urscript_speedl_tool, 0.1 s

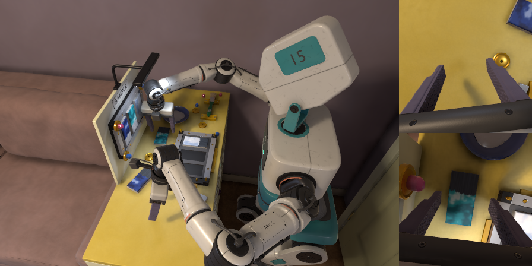R -172 829 889, 2 98 21, 99 0 -10, 87. L -157 801 478, -25 97 -1, -2 0 100, 75. Base. Camera 884, 0 69 72, 100 0 0

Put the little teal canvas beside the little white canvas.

speedl(in_tool([-0.008, 0.001, 0.018, 0.00, 0.00, 0.00]), a=5) # right
rq_move(83) # right
speedl(in_tool([0.000, 0.000, 0.000, 0.00, 0.00, 0.00]), a=5) # left
rq_move(106) # left
set_base([0.000, 0.000, 0.00])
